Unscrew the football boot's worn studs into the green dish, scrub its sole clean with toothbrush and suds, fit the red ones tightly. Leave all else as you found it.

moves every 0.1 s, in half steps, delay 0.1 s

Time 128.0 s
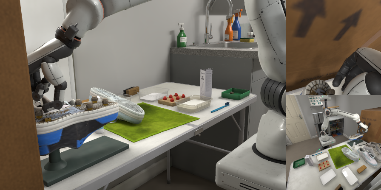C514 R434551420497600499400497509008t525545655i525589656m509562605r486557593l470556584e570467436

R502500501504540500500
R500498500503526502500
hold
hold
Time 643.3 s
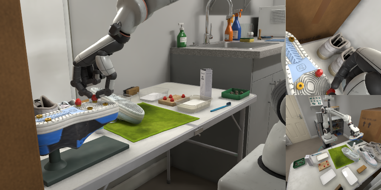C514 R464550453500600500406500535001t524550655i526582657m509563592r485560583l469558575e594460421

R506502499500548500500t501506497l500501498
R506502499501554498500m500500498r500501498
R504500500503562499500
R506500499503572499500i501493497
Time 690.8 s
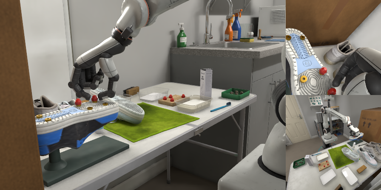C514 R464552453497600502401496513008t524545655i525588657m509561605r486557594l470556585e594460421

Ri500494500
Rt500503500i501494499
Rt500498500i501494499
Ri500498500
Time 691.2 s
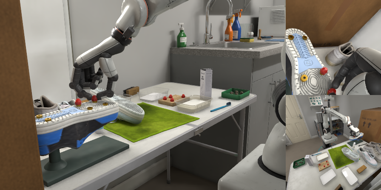C514 R464552453497600501400496509001t524549655i526582657m509561605r486557594l470556585e593460421

Rt501503498i501496498m500500499r500500499l500500499
Rt501505498i501496497m500500498r500500497l500500498
Rm500500497l501500497
Ri500496498r499501498
R504500500500512500500t500505499i500495498m500500498r499501498
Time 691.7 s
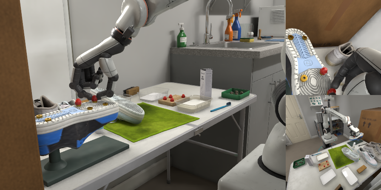C514 R464552453497600501400497509001t524549654i526581657m509561602r486557591l470556582e593460421

R504500500500526500500i501494498l500500499
R504500500500534500500t501506498i501493497m500500498r500500498
R504500500500536500500
R504500500500534500500t502506497i501492496l500501499
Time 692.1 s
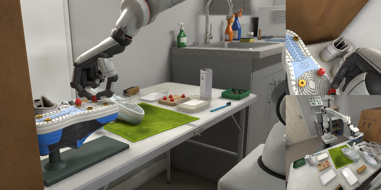C514 R464552453497600501405496531001t523550654i526582657m509562600r486557589l470556581e595460420

R504500500502532501500t503507497i502491496m500500499r500501499
R504500500503520499500
Rt504509496i501490495m500500499r500501499l501500499
hold
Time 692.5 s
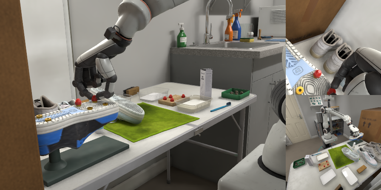C514 R464552453497600502411496545001t522549654i526582657m509562599r486558588l469557580e595460420

Rt505510495i502489494m500501499r500500499l501500499
Rt504508497i502491496m500500499
Rt501503499i500497499
Rt499499500i499500500m500499501r500500501l500500501
Rt500498500i500501500m500500501
Rt500497500i500502500
Rt500497500i499503500
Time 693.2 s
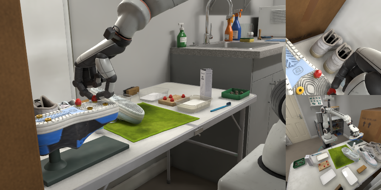C514 R464552453497600503411496545003t522548655i526583657m509561599r486558588l469557580e595460420

Rt500496500i499505500
Rt500498500i499505500
Rm500500501
Rt502501500m500500503r500500503l500499502
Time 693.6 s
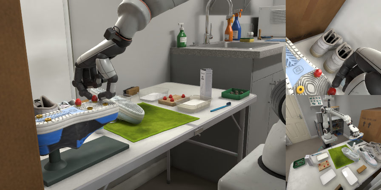C514 R464552453497600503411496545009t522544654i525588657m509562599r486558588l469557580e595460420

Rm500500503l500500502
Ri500499499m500500503r500500503l500500502
R502496501t501500500m500500503r500500502l501500502
R502486501m500500503r500499502
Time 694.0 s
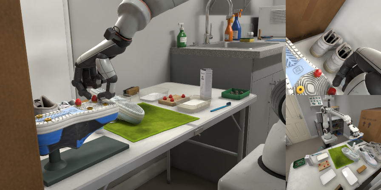C514 R464552453497600503411496545009t523545654i525589657m509561602r486558592l469556582e595460420

R502476501r500499502l501499502
R502466501m500501502
R502462501
R503474499
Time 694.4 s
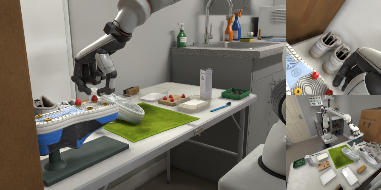C514 R464547453497600503411496545009t524545654i525589657m509561605r486557594l470555584e596460420

hold
hold
hold
R501470503
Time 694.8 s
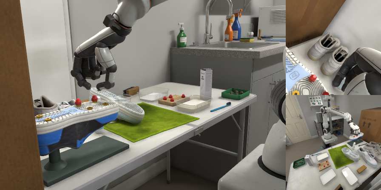C514 R464544453497600503411496545009t524545654i525589656m509562605r486557594l470555585e597460420

R507444511
R524456548500496500500
R544490586498492499500
R553512608498490499500
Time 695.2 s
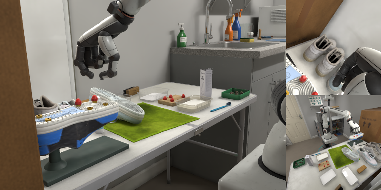C514 R468537459497600503410496543009t524545654i525589656m509562605r486557594l470555585e599460419

R556520612500488500500
R557524613500488500500
R554524611500490500500
R555526609501490498500
